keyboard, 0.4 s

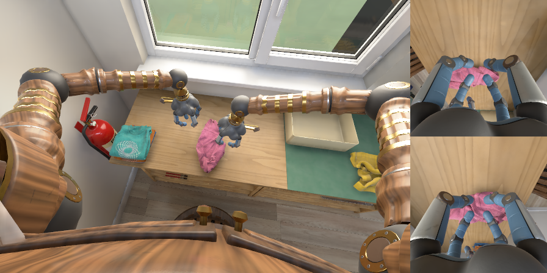R 111 846 435, -10 100 1, -81 -7 -58, 40, tips 0 -30 179, 30 0 179, 0 30 179, -30 0 179. L -83 821 534, 10 99 -5, -58 10 81, 40, tips 0 30 179, 30 0 179, 0 -29 179, -29 0 179. Base. Camera 1781, 0 88 47, 100 0 0

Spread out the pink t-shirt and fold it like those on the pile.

R> a27 f40 l2 L> d21 f16 w1 k1
